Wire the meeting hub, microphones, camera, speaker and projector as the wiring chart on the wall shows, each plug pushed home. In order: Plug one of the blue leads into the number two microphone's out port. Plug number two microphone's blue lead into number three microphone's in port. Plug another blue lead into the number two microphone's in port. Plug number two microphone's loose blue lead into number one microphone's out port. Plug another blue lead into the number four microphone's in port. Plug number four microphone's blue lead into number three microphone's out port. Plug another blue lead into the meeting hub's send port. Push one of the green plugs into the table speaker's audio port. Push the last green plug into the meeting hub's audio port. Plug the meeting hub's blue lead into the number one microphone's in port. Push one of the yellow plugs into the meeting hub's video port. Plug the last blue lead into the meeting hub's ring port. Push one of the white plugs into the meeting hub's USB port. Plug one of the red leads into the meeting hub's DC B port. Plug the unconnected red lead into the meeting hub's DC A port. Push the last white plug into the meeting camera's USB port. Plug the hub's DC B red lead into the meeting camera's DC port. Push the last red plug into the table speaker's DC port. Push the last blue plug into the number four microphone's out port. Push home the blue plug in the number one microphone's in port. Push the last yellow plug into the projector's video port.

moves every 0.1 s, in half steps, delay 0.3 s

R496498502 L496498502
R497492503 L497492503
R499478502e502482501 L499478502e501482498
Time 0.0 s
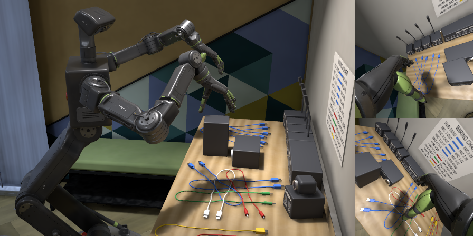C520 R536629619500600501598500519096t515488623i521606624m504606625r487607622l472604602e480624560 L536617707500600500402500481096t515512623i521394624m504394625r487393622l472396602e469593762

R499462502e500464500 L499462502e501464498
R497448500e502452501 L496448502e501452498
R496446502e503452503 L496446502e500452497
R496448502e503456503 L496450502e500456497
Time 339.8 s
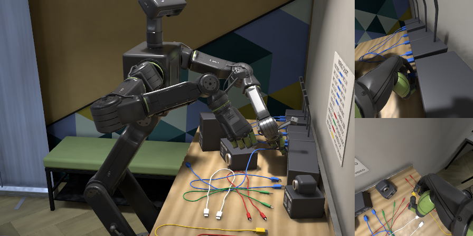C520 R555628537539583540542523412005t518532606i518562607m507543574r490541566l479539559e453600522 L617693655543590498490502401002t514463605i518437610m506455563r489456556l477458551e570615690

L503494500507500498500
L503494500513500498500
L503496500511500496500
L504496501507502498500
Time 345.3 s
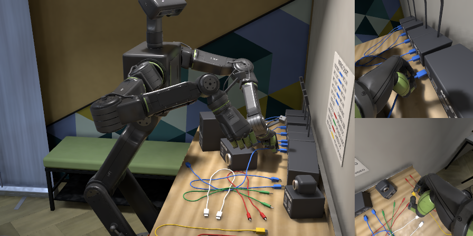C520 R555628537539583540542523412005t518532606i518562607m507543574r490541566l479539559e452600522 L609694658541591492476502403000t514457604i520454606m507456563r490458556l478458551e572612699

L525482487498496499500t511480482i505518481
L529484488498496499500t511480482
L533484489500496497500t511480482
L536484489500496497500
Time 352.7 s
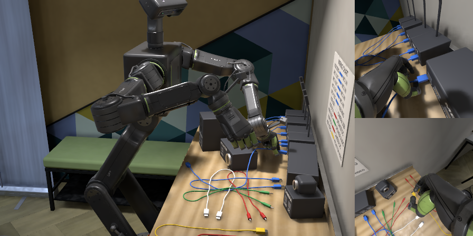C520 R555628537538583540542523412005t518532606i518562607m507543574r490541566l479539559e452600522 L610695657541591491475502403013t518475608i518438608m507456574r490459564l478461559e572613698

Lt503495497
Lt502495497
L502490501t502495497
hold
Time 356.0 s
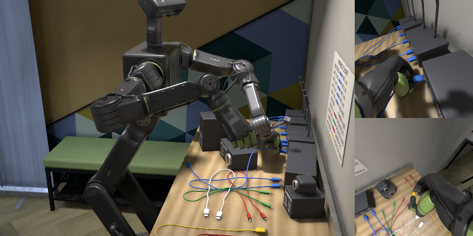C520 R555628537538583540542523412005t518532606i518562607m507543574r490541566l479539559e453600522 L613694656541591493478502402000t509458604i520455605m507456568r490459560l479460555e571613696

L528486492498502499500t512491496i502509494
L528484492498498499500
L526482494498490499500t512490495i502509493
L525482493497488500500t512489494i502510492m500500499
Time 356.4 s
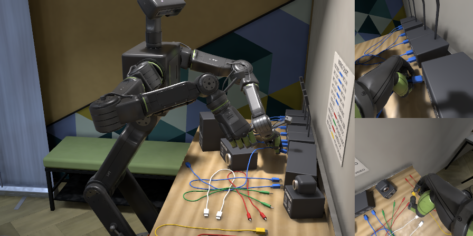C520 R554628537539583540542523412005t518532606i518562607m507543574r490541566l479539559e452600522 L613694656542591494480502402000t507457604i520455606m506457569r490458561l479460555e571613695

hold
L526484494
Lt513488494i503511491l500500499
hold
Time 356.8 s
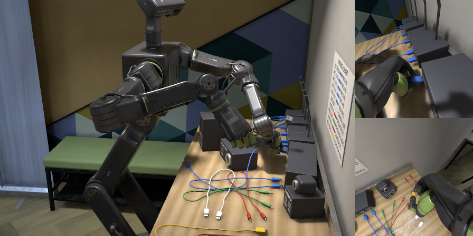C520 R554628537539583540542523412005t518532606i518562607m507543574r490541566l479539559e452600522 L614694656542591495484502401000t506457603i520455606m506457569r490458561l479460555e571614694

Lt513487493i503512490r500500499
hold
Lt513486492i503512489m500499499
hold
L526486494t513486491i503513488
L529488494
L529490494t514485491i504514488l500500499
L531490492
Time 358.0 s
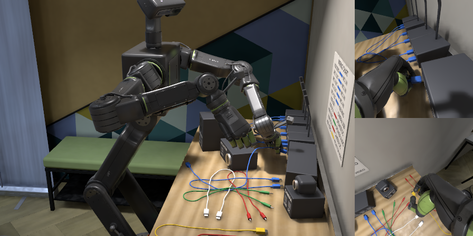C520 R554628538539583540542523412005t518532606i518562607m507543574r490541566l479539559e452600522 L614694656542591495485502401000t506453603i520456605m506456567r490458559l478460553e571614694

Lt514486491i504515486
hold
Lt514485490i504516485m500500499
hold
Lt514485489i504516484r500499499l500499499
L531486492
Lt514484489i504517483
L532486493
L532488493t515484488i505518482m500500499
hold
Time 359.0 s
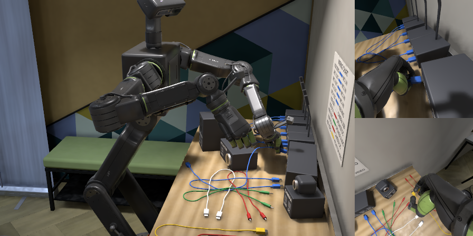C520 R554628537539583540542523412005t518532606i518562607m507543574r490541566l479539559e452600522 L614694656542591496485502401000t507450600i521457604m506456565r490457557l478459552e571614694

Lt515483487i505518481
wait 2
Lt515482487i505519480r500500499l501500499
hold
Lt515482486i505519479m500499499
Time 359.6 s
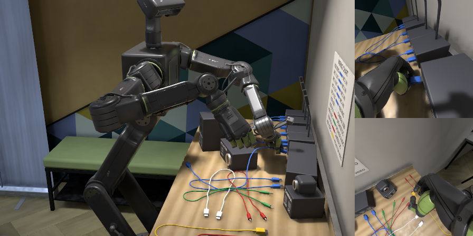C520 R554628537539583540542523412005t518532606i518562607m507543574r490541566l479539559e453600522 L614695656542591496485502401000t507449600i521457604m506456564r490457557l478459552e570615693

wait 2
L531484495
hold
L532484496
hold
L532486496
hold
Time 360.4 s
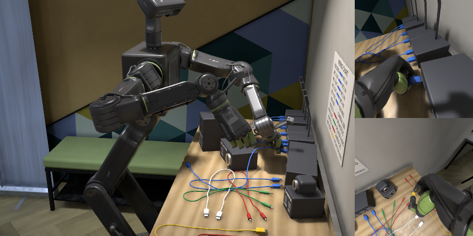C520 R554628537539583540542523412005t518532606i518562607m507543574r490541566l479539559e453600522 L614695656542591496485502401000t507448599i521458603m506455563r490457556l478459551e571614693

L534484495
hold
hold
L532484496
hold
L534484498
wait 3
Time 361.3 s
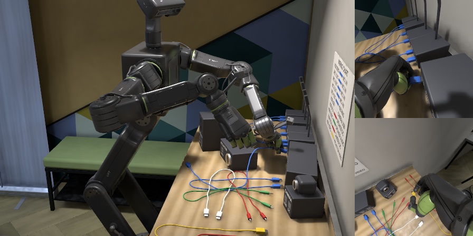C520 R554628537539583540542523412005t518532606i518562607m507543574r490541566l479539559e453600522 L615695656542591496485502401000t507448599i521459602m506455563r490457556l478459551e570615694

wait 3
L524486500497504500500t514485489i504515486m500501500
L513490501497512500500t510497498i501502497m500500502r500502504l500501501
L503494503499514502500t510514506i498485504m500501506r500504506l501502506
L496496505497514503500t508519506i497479506m500501509r500501505l501502507
L490492502497510503500t509520506i497479506m500501505r500500503l500501506
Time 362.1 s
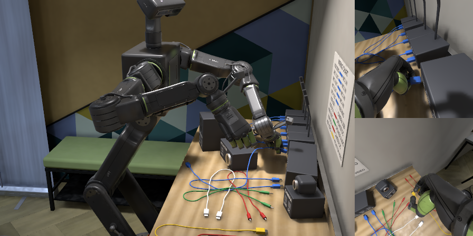C520 R554628537539583540542523412005t518532606i518562607m507543574r490541566l479539559e453600522 L615695657543590494482502402000t508448600i521459602m507455563r490457556l478459551e571614694

L486486498t510517505i498489504m500500502r500500502
L484486500499502502500t510511502m500500503r500501503l500500502
L486486498499502502500t509507501r500500502
L491490498499502502500t508503500r500500502
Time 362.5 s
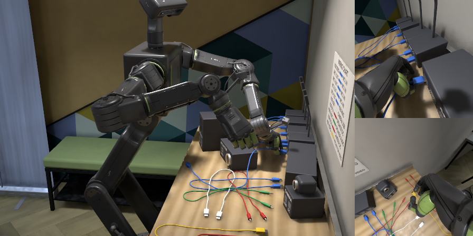C520 R555628537538583540542523412005t518532606i518562607m507543574r490541566l479539559e453600522 L613695657542590490473502404004t513467606i518439607m507456571r490459562l479461558e572613698

Lt506500499
Lt505498498r500500501
L501492498t504497497
Lt504496497
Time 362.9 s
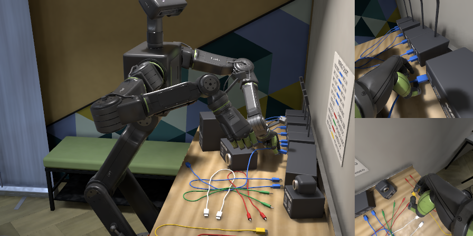C520 R555628537539583540542523412005t518532606i518562607m507543574r490541566l479539559e452600522 L610695658541591490471502404012t519474608i518438608m507456574r490460565l479461560e572612700

Lt503496497
Lt503496497
Lt502496498
Lt501495500i501505500
Lt499495500
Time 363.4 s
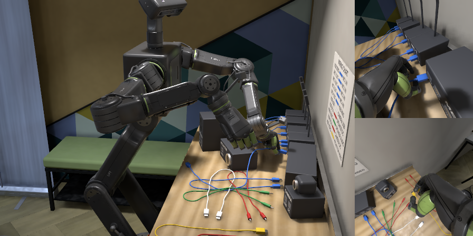C520 R555628537538583540542523412005t518532606i518562607m507543574r490541566l479539559e452600522 L610695657541591490471502404008t519470606i518438608m507456574r490460566l479461560e572612699

Li500506500
Lt500495499i500505500
Lt501495499i501505500
Lt501495498i501505499
L499496504t502500498i501505498
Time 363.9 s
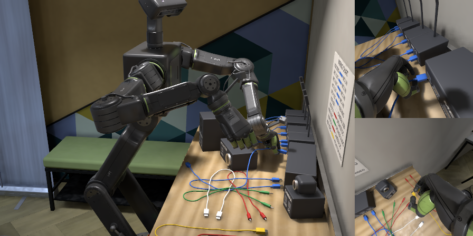C520 R555628537539583540542523412005t518532606i518562607m507543574r490541566l479539559e452600522 L610694657541591490471502404004t516469608i518444608m507456574r490460566l479461560e572612699

Li500505498
Lt502495497i500502499
Lt502487494i501507496m500500498r500500498l500500498
L497494503t503479489i503513491m500500497r500500497l501500497
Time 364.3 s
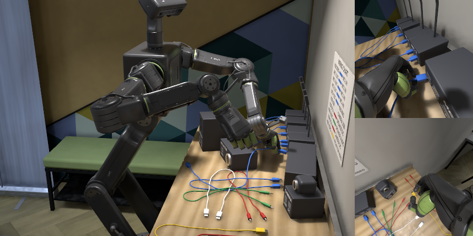C520 R555628537538583540542523412005t518532606i518562607m507543574r490541566l479539559e452600522 L610694657541591490472502404001t516469608i520450607m507456574r490460566l479461560e572612700

Lt504475484i504517486m500500497r500500497
Lm500500497r500500497l501499497
Lt505480488i504515487m500500497r500500497
Lt505480488i504516486m500500497l500500498
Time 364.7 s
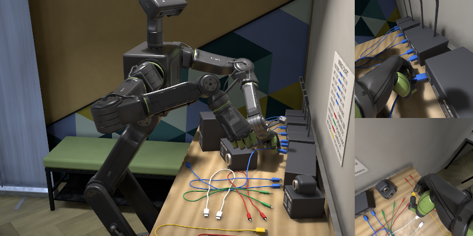C520 R555628537538583540542523412005t518532606i518562607m507543574r490541566l479539559e452600522 L610695657541591490471502404000t516464606i520454606m507456572r490460563l479461558e572612700

Lt505479487i504516485m500500497r500500497l500500498
L499494504t505479486i504517484m500500497l500500498
Lt506478486m500500497r500499498l500499498
Lt506478485i505518483m500500497r500499498l500499498
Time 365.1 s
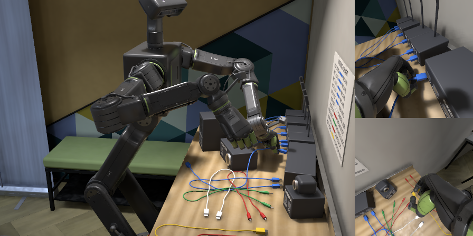C520 R555628537538583540542523412005t518532606i518562607m507543574r490541566l479539559e452600522 L610695657541591490472502404000t515462606i520453607m507456568r490460560l479460555e572612700

hold
Lt506477484i505519482m500499498r499499499l500499499
L500494500500502500500i505519481m500499500r499498500
L501492496t506476483i505520481
L507490495498500499500i506520480
L512490495497496500500t507476482i506521479
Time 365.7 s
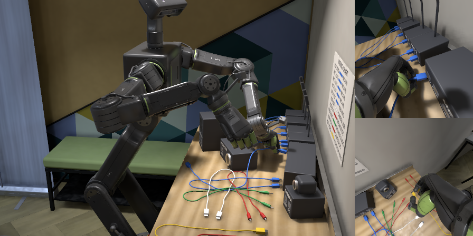C520 R555628537538583540542523412005t518532606i518562607m507543574r490541566l479539559e452600522 L610695657541591490472502404000t515461606i520453607m507456564r490459557l478459552e572612700

L515488495497494500500t508476481
L521488494498494499500t509475481
L525486493498494499500i506521479
L521484491497494500500t510478483i505519482
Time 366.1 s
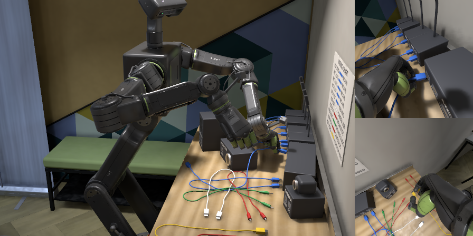C520 R555628537539583540542523412005t518532606i518562607m507543574r490541566l479539559e452600522 L611694657541591490472502404000t513459606i520453607m507455564r490457557l478458552e572612699

L519482490498494499500t511481485
L522482490
L523484491498496499500t512481485i505517482r500500499
L526484491i505518482
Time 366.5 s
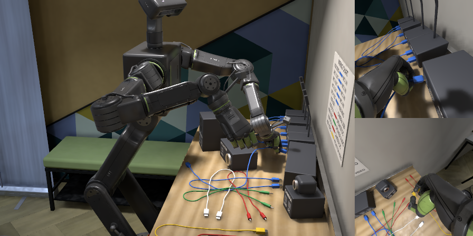C520 R555628537538583540542523412005t518532606i518562607m507543574r490541566l479539559e453600522 L613694657541591492477502403000t511452602i521457603m507455564r490457557l478458552e571613697

L529486491497494500500t512481485i505518481
L528488492t512481485m500500499
L525488493498502499500
L524486494498508499500t513481485i505518482
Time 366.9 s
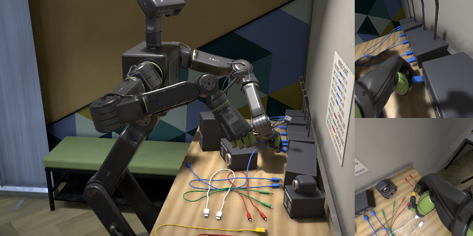C520 R554628537539583540542523412005t518532606i518562607m507543574r490541566l479539559e452600522 L613694656541591494479503402000t510450601i521458603m507455564r490458557l478458552e571613696

L523486491497502500500t513481484i505518481r500499499
L522488490497494500500l500500499
hold
hold
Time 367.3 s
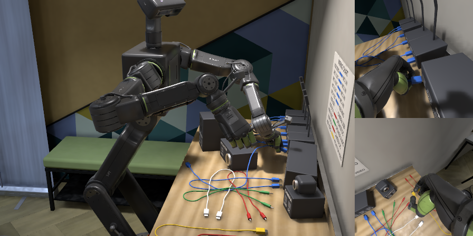C520 R554628537539583540542523412005t518532606i518562607m507543574r490541566l479539559e452600522 L614693656542590493478503403000t509449600i521459602m507455563r490458557l478458552e571613696

hold
hold
hold
L524486494
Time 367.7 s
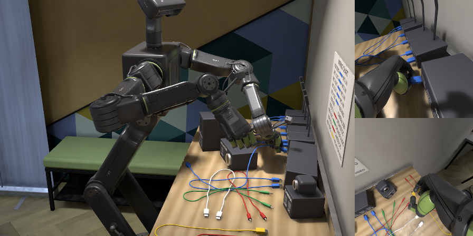C520 R554628537539583540542523412005t518532606i518562607m507543574r490541566l479539559e452600522 L614694656543590494480503402000t509448600i521459602m507455563r490457556l478458551e571613695

L525488495
L528488495
L528488495
hold
L528486495
hold
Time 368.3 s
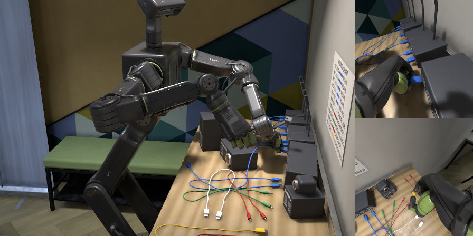C520 R554628537539583540542523412005t518532606i518562607m507543574r490541566l479539559e452600522 L614694656543590494480503402000t509448600i521459601m507455563r490457556l478458551e571614694

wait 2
L530486496
L533486499t514482485i505517483
L534486500
L534486500
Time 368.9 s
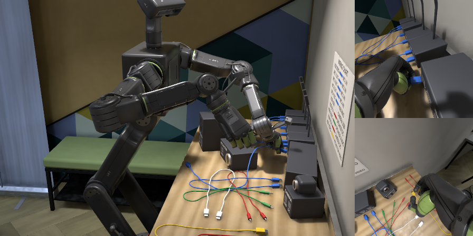C520 R554628537539583540542523412005t518532606i518562607m507543574r490541566l479539559e452600522 L614695656543590494480503402000t509448600i521460601m507455563r490457556l478458551e571614694

L533488502497498503500t514482486i504515485
hold
hold
hold
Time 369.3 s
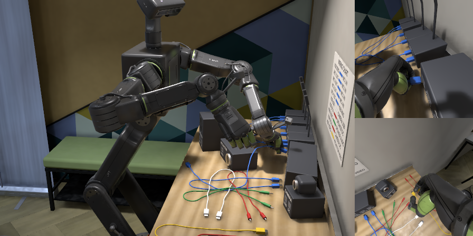C520 R554628537539583540542523412005t518532606i518562607m507543574r490541566l479539559e452600522 L615695656543590494480503402000t509448599i522461600m507455563r490457556l478458551e571614694

hold
L523488501497504503500t512485489i503512489r500500501l500500501
L514492502497508503500t509497498i500500499m499501505r500501502
L506496502499510504500t505512505i497484506m499501510r500501505l501502505
L496496505499510504500t508519508i496478508m500501506r500502505l501502508
